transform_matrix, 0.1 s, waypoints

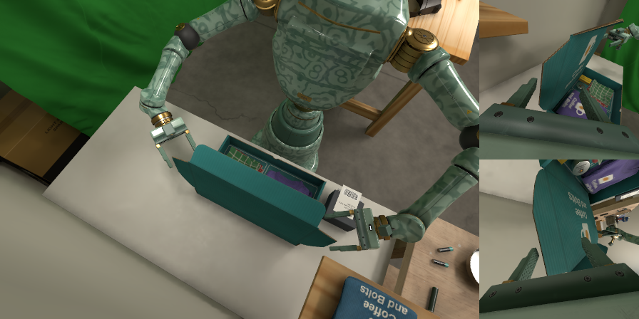R 622 -249 1042, 48 81 -35, -86 50 -2, 84. L 613 264 1038, 48 -81 -33, -86 -51 -2, 83. Base. Camera 856 67 1864, -35 -17 -92, -47 88 2
right matrix: -0.157 -0.865 0.477 0.622 -0.309 0.502 0.808 -0.249 -0.938 -0.020 -0.346 1.042; gripper: 0.084
left matrix: 0.155 -0.862 0.483 0.613 -0.294 -0.507 -0.810 0.264 0.943 -0.016 -0.332 1.038; gripper: 0.083
base: 0.000 0.000 0.000

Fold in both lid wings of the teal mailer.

right matrix: -0.159 -0.864 0.479 0.632 -0.309 0.504 0.807 -0.233 -0.938 -0.020 -0.346 1.042; gripper: 0.081
left matrix: 0.173 -0.861 0.478 0.623 -0.291 -0.508 -0.811 0.250 0.941 0.001 -0.339 1.038; gripper: 0.080
base: 0.000 0.001 0.000
